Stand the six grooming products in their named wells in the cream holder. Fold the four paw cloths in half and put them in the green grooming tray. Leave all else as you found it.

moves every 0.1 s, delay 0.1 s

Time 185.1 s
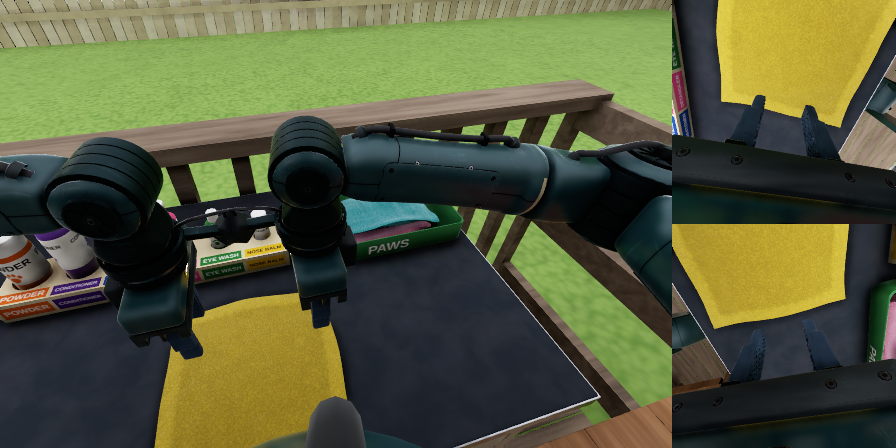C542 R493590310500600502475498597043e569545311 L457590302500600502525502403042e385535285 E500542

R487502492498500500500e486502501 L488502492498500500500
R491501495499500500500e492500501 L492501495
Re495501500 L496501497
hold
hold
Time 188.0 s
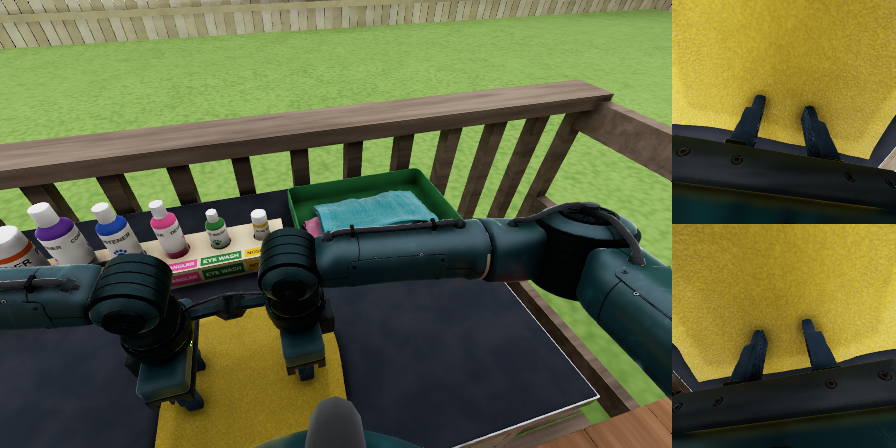C542 R489618306500600500475500597040e564560309 L452618299500600500525500403042e381548280 E500542

hold
hold
R500503501500500500495 L500503500500500500495
hold
R500503501500500500495 L500503499500500500495
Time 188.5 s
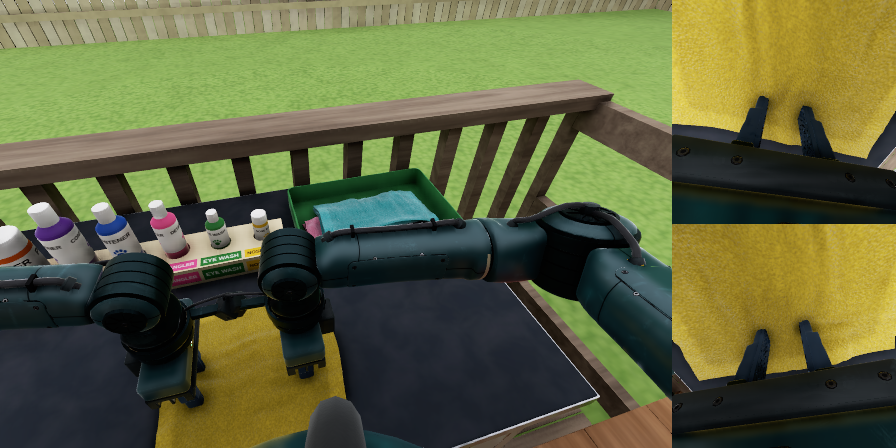C542 R489618306500600500475500597034e564560309 L452618299500600500525500403035e381548280 E500542

hold
R500503500500501500495 L500503500499500500495
hold
hold
R500503501500500500495 L499503500500500500495
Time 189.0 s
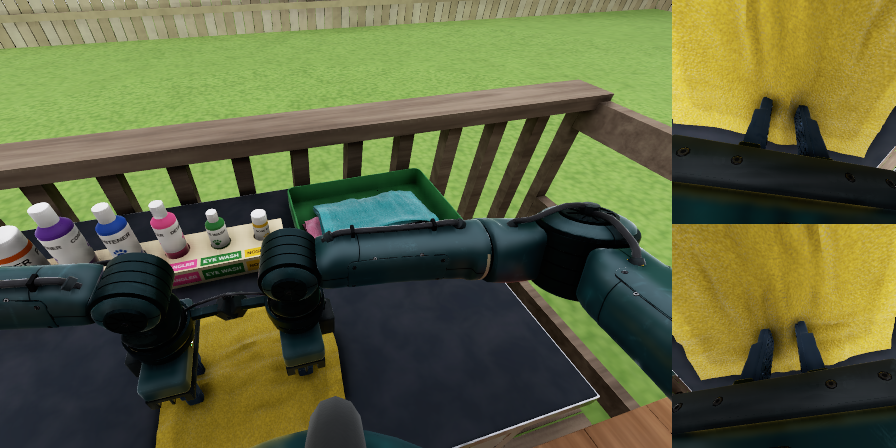C542 R489618306500600500475500597025e564561309 L452618299500600500525500403026e381549280 E500542

hold
R500503501500500500495 L499503500500500500495
hold
R500503500500500500495 L500503500499500500495
hold
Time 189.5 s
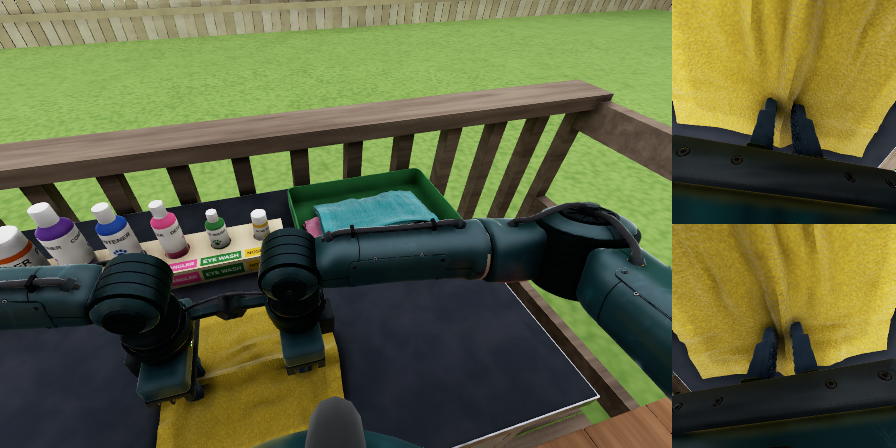C542 R488618306500600501475499597013e564561309 L452618299500600500525500403014e381548280 E500542

R500503500500500500496 L499503500500500500495
hold
hold
R500503500499500499497 L499503499499500500497
hold
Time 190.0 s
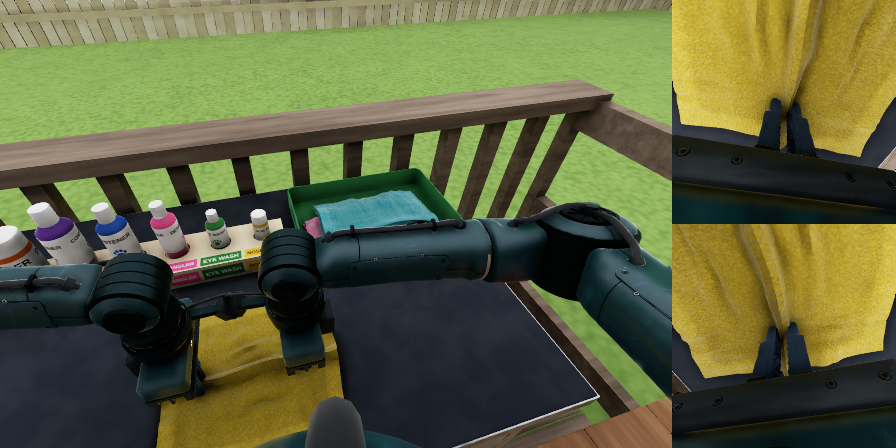C542 R488618306500600501475499597006e564561309 L452618299500600500525500403006e381548280 E500542

R501503500500500500500
hold
R500503500500500500497 L500503500500500501497
hold
hold
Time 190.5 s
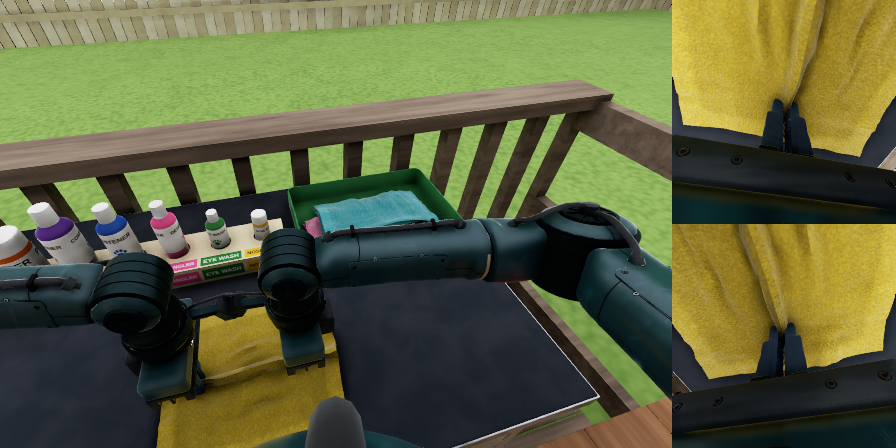C542 R488618306500600501475499597004e564561309 L452618299500600500525500403004e381549280 E500542

L499503499500500500504
hold
R500503500500500500504
L500503499499500500500
hold
hold
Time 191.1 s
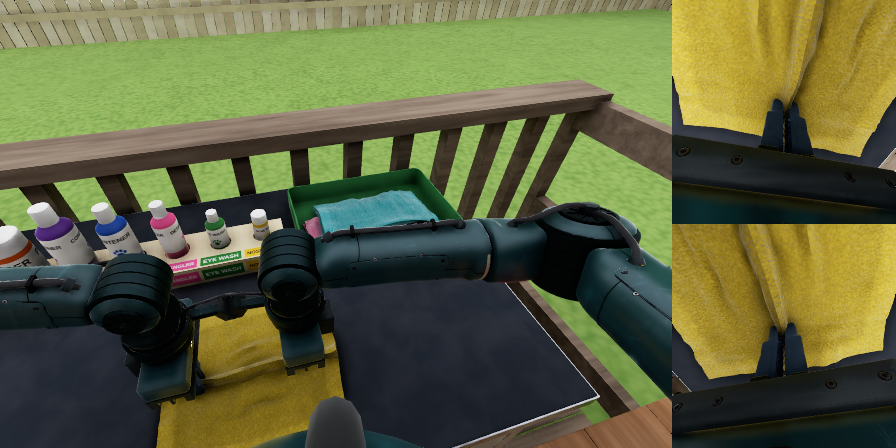C542 R488618306500600501475499597004e564561309 L452618299500600500525500403004e381549280 E500542

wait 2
R500501500 L500501499
R500499500 L500499499
R500496500 L500496499
R500492500 L499492500
R501488500 L499488500
R501486500 L500486500e500491501
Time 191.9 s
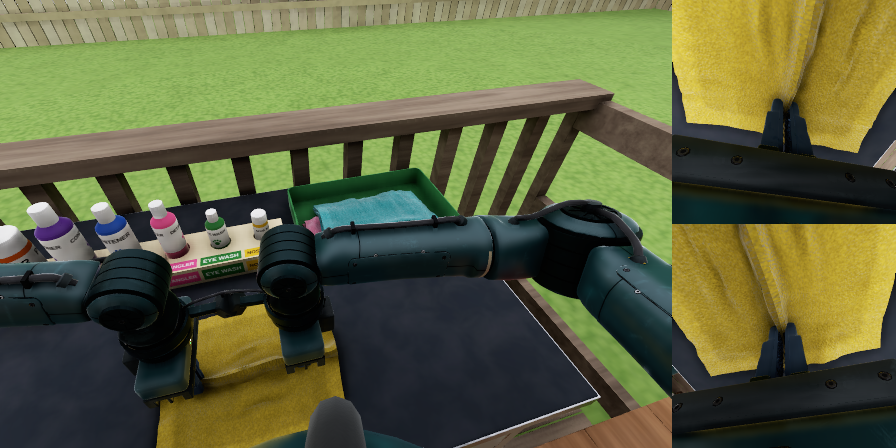C542 R488616306500600501475499597004e564560309 L452616298500600500525500403004e381548279 E500542

R500484500e499489503 L500485500e499490501
R500482500e499488503 L500483500
R500480500e499487503 L500480500
R500478500e499489502 L500478500
R499475500499500500500e498488502 L499475500
